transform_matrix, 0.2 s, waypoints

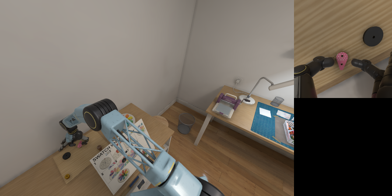R 648 650 834, -1 9 -100, -5 99 9, 42, tips 0 -34 158, 30 125 157, 0 32 160, -30 125 156. Base. Camera 25 188 1757, 77 -15 -63, -19 -98 0
matrix: -0.999 -0.049 -0.011 0.648 -0.050 0.994 0.092 0.650 0.007 0.093 -0.996 0.834; gripper: 0.042; thumb: 0.000 -0.034 0.158; index: 0.030 0.125 0.157; middle: 0.000 0.032 0.160; ring: -0.030 0.125 0.156
base: 0.000 0.000 0.000

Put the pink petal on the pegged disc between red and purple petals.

matrix: -0.999 -0.049 -0.011 0.648 -0.050 0.994 0.093 0.649 0.006 0.093 -0.996 0.820; gripper: 0.043; ring: -0.030 0.125 0.157
